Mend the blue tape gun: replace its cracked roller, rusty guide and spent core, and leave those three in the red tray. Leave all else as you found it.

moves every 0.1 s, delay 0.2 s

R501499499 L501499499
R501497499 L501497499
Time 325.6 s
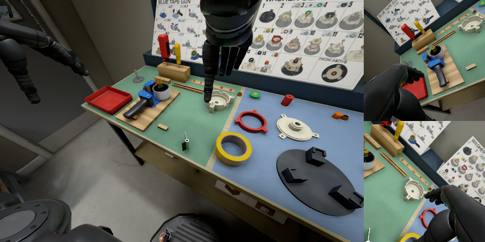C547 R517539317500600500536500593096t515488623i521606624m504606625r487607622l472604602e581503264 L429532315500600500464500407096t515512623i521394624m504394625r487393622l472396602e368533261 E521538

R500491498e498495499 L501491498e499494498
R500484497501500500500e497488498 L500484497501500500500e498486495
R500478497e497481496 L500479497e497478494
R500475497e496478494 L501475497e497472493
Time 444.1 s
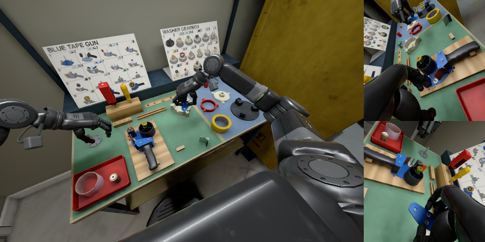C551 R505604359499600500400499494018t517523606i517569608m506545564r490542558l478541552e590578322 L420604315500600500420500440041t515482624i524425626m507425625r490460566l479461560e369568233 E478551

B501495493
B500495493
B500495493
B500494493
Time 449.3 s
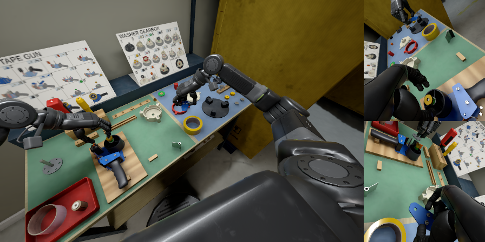C551 R504604359499600500400499494018t517523606i517569608m506545564r490542558l478541552e590578322 L419604315500600500420500440041t515482624i524425626m507425625r490460566l479461560e369568233 E478551

B501497496
B501496496
B502496495
B502496494
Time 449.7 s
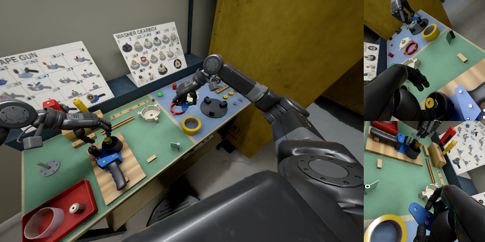C551 R505604359499600500400499494018t517523606i517569608m506545564r490542558l478541552e589578322 L420604315500600500420500440041t515482624i524425626m507425625r490460566l479461560e369568233 E478551

B502496493
B502496493
B502495493
B502495493
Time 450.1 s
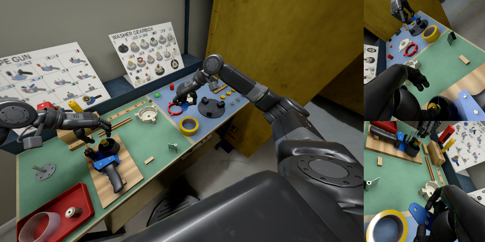C551 R505604359499600500400499494018t517523606i517569608m506545564r490542558l478541552e590578322 L419604315500600500420500440041t515482624i524425626m507425625r490460566l479461560e369568233 E478551

B502495493
B502495492
B502494492
B502495492
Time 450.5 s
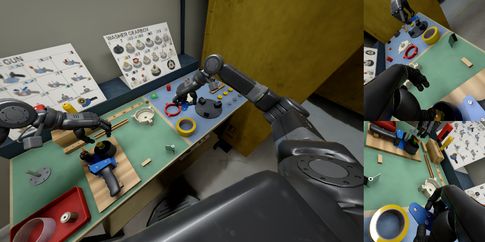C551 R504604359499600500400499494018t517523606i517569608m506545564r490542558l478541552e589578322 L419604315500600500420500440041t515482624i524425626m507425625r490460566l479461560e368568233 E478551

B503495493
B503495493
B502495493
B502495493
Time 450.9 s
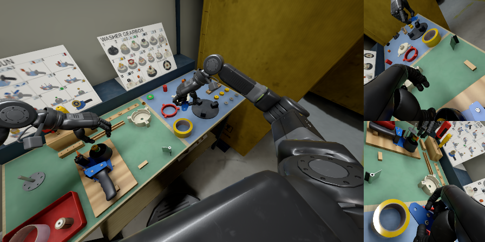C551 R504604359499600500400499494018t517523606i517569608m506545564r490542558l478541552e589578322 L419604315500600500420500440041t515482624i524425626m507425625r490460566l479461560e369568233 E478551

B502495493
B502496494
B501496494
B501496494
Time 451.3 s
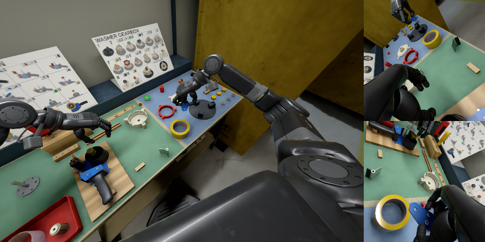C551 R504604359499600500400499494018t517523606i517569608m506545564r490542558l478541552e589578322 L419604315500600500420500440041t515482624i524425626m507425625r490460566l479461560e369568233 E478551

B501497495
B502497496
B502497496
B501498496
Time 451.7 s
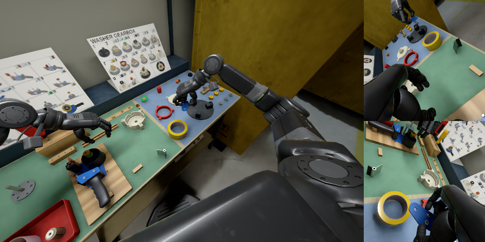C551 R504604359499600500400499494018t517523606i517569608m506545564r490542558l478541552e589578322 L419604315500600500420500440041t515482624i524425626m507425625r490460566l479461560e368568233 E478551

B500499497
B500499498
hold
B501499500
